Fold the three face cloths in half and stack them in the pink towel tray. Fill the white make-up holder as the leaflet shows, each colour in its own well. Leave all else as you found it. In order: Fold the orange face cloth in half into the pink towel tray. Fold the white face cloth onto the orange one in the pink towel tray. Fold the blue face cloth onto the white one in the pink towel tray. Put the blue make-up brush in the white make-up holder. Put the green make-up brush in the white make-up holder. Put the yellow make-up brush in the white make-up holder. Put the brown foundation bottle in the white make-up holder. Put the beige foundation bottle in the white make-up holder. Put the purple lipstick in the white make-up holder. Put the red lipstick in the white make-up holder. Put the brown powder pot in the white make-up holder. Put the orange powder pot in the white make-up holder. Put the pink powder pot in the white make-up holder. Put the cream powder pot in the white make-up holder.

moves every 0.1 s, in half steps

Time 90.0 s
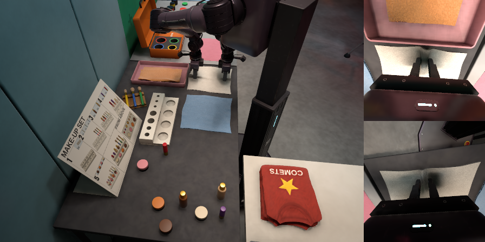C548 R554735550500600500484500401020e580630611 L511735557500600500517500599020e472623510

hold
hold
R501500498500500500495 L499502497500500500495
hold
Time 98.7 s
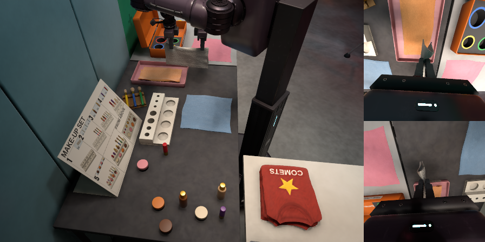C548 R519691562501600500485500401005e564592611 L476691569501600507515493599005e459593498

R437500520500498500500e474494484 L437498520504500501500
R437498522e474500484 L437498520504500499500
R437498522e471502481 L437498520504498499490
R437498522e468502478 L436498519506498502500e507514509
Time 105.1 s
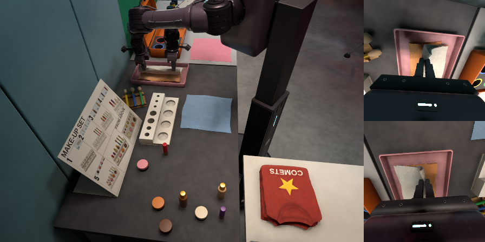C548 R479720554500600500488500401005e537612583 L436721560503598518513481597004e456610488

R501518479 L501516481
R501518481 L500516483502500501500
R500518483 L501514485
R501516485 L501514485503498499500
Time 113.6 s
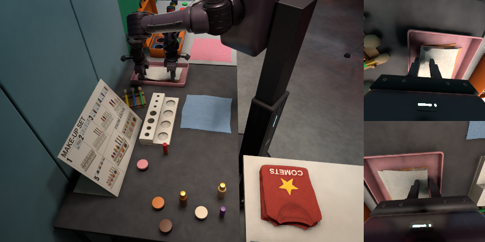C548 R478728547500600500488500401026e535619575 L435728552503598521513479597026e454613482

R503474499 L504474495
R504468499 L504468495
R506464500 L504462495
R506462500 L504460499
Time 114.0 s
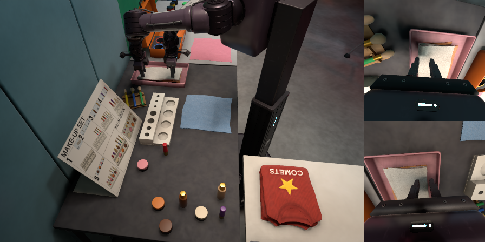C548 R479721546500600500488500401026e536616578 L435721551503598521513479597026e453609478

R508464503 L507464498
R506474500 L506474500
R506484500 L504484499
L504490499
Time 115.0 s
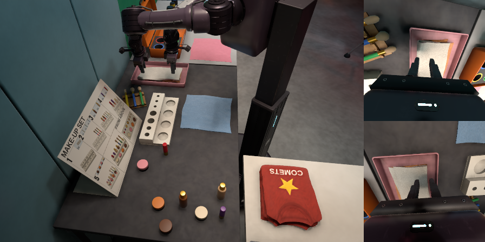C548 R479715547500600500488500401026e536613581 L436715551503598521513479597026e452605476

R522498499500496500505 L522498491496494501504
R540496502499490502500 L538496484491488501500
R557496502499484502514 L557496478487484502514
R572496501500480500500e524486541 L572496473483480500500
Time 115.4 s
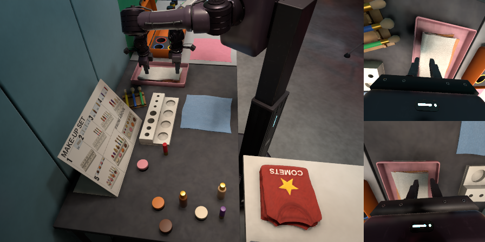C548 R487715547500600500496500400037e540612587 L444715548501599514505485599026e452605475

R580496502500478500500 L583498466481476499500
R580498502500476500500 L585500465483476500500
R576500502500476500500 L583502464485476501500e504506518
R573504505501472498500 L581504465489472500500
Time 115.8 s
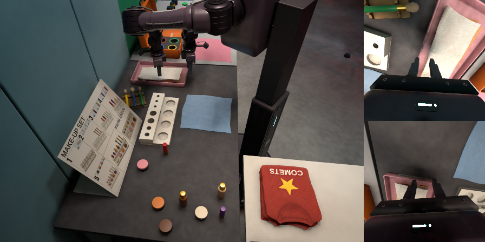C548 R504715547499600500514500401040e546609596 L462715540500600502486498599026e452606477

R569506508501468498505 L580504467496468501519
R567506509500468500500 L583504466500466500500
R567506509500468500510e525488526 L583506464500468500505
R564506511500468500500e522488521 L584506467500468500500
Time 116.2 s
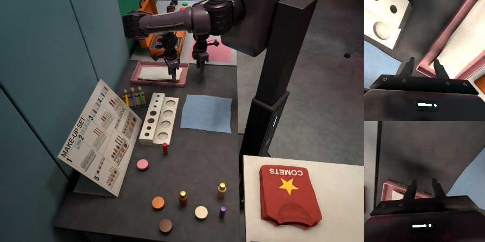C548 R519716549500600500538500407044e552607602 L480716533499600500462500592050e452610475

R562506510500468500500e524492522 L582508468500468500500
R556506510500472500500e521492518 L572508471501472498500
R548506509500478500500e516490514 L560506475499478497500
R532504505500484500500e511492510 L543502482498484499500
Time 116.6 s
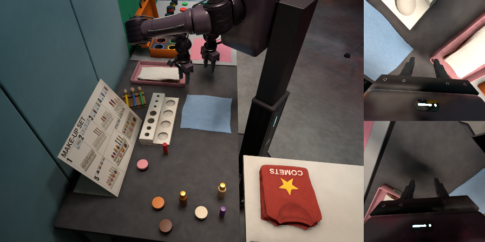C548 R531718551500600500557500418050e556605606 L496718526500600500443500582050e454615475

R521502501500490500500e508498507 L528502489500490500500
R511500500e505502504
hold
hold
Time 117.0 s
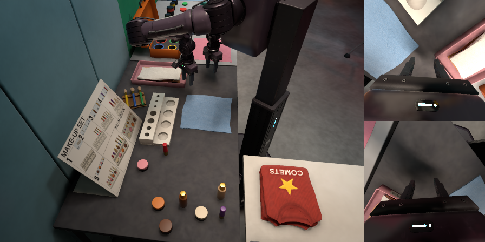C548 R534718552499600500560500420050e557605607 L499719525500600500439500580050e454617476

L503498499
hold
hold
R502500501
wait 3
B500500503
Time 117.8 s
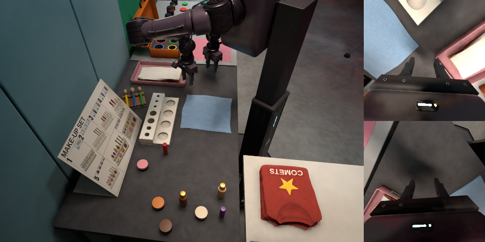C548 R534718552500600500560500420050e557605607 L499718525500600500440500580050e454617476

B498499511
B496499522
R501498498 B493498533
B491497543
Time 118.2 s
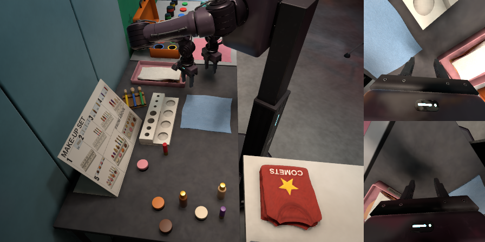C548 R532718548500600500565500424050e552605605 L499718520500600500435500576050e457617468

B490496553
B489496561
B488496567
B487495572
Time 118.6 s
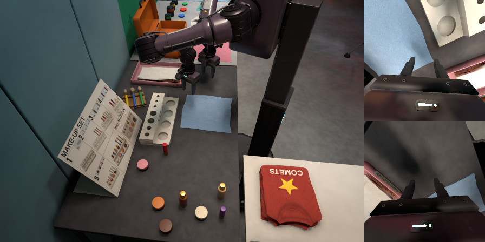C548 R527718537500600500578500437050e537605596 L500718503500600500422500562050e469617444

B486494575
B486494576
B486495574
B487495572
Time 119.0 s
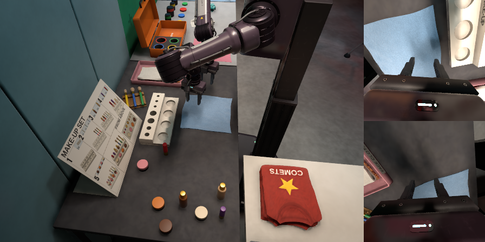C548 R525718522500600500590500457050e520605582 L506718483500600500409500542050e489617418

B488495567
B488496562
B490497554
B492497545
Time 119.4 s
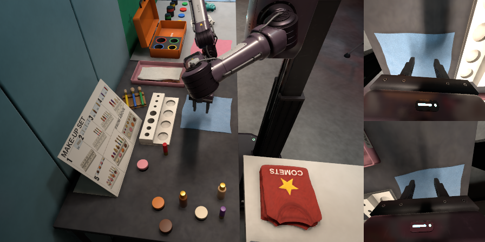C548 R525718510500600500597500475050e509605568 L515718467500600500403500524050e511617401

B493498535
R501500503 B495499524
B498499513
hold
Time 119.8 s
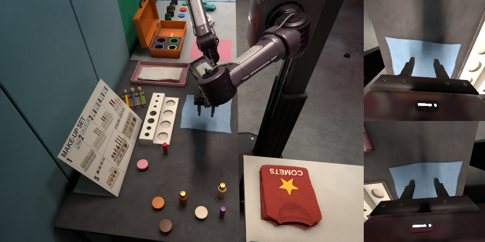C548 R526718505500600500599500483050e505605561 L519718461500600500401500516050e520617395

hold
hold
hold
hold
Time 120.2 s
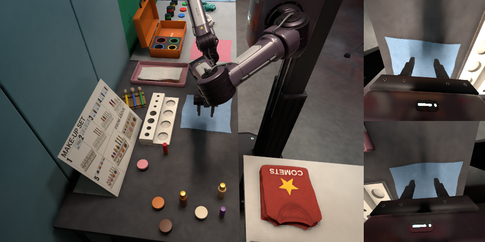C548 R526718505500600500599500483050e505605561 L519718462500600500401500516050e520617395

hold
hold
hold
R502504501 L502504501
R502510501 L502510501
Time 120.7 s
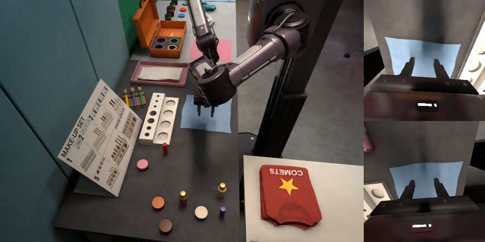C548 R526719505500600500599500483050e505606561 L519719462500600500401500516050e520617395

R502518501 L503518499
R501528498 L501528498
R499536497500498500500e505534498 L501536498
R501540498e510546508 L499540497
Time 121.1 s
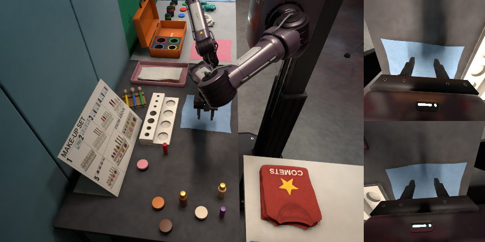C548 R526725504500600500599500484050e506611560 L519725461500600500401500516050e521620396

R500538500 L501538498
R502532501 L503530499500498500500
R503522499 L502520501
R503514499e507520505 L500514500
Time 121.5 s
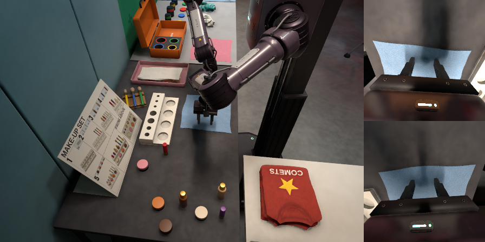C548 R526732504500600500599500484050e507617560 L519732461500600500401500515050e522624397

R502510501e509522512 L502512501
R501510503e507518509 L502510501
R502506501e505512504 L502506501
R500502500
